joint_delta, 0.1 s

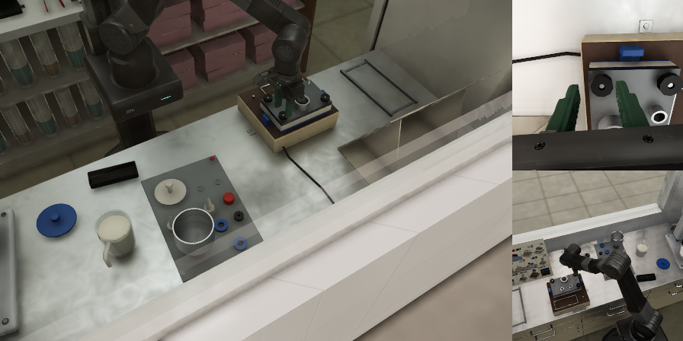R joints -38 41 74 0 64 124, 537 287 161, 1 1 -100, -100 -7 -1, 39. Torso joints 491. Base. Camera 1285 -295 1099, -50 34 -80, 52 85 3

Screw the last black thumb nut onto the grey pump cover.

R542498483501520433500 B500500500
